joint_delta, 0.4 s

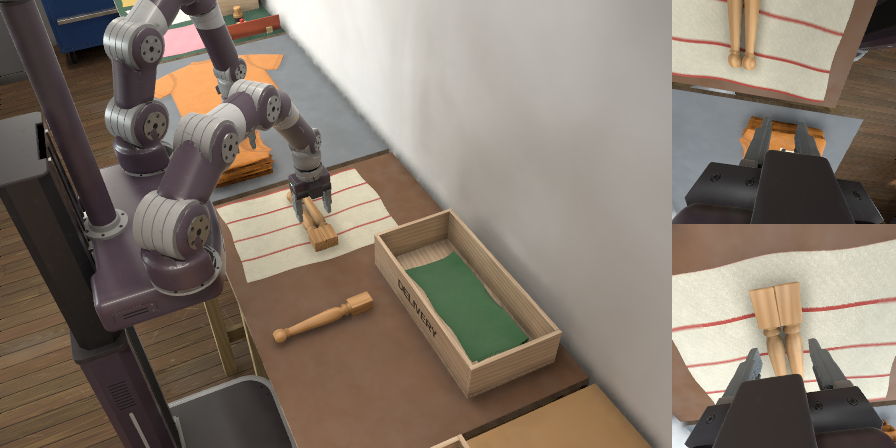R joints -43 59 24 61 0 34 131, 415 147 863, 1 1 -100, -100 -3 -1, 68. L joints 33 17 31 117 0 16 -123, 306 351 981, 0 0 -100, -100 0 0, 35. Torso joints 801. Base. Camera 55 -1057 1923, 25 71 -66, 92 -38 -6

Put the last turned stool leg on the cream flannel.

R561366588653497396217494 B500500500
